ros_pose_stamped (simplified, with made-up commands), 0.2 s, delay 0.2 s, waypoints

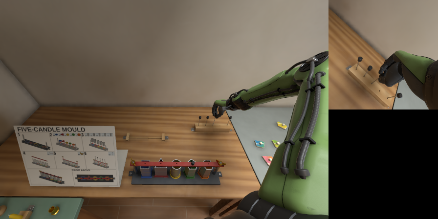R 516 -513 916, 0 0 -100, 98 -18 0, 5, tips 16 37 124, 24 57 125, 7 57 125, -10 38 59. Base. Camera 127 -32 1478, 67 -27 -69, -37 -93 0
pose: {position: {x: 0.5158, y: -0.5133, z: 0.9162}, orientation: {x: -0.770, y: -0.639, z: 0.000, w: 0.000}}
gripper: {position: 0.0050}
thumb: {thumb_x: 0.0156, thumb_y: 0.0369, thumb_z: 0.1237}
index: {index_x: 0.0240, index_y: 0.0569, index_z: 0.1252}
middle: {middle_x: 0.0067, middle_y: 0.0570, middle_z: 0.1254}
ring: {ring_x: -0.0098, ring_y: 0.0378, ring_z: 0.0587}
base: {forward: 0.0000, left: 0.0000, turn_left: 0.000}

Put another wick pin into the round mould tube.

pose: {position: {x: 0.5145, y: -0.5122, z: 0.9613}, orientation: {x: -0.770, y: -0.639, z: 0.000, w: 0.000}}
gripper: {position: 0.0000}
thumb: {thumb_x: 0.0164, thumb_y: 0.0505, thumb_z: 0.1186}
index: {index_x: 0.0223, index_y: 0.0495, index_z: 0.1224}
middle: {middle_x: 0.0059, middle_y: 0.0496, middle_z: 0.1220}
ring: {ring_x: -0.0098, ring_y: 0.0378, ring_z: 0.0585}
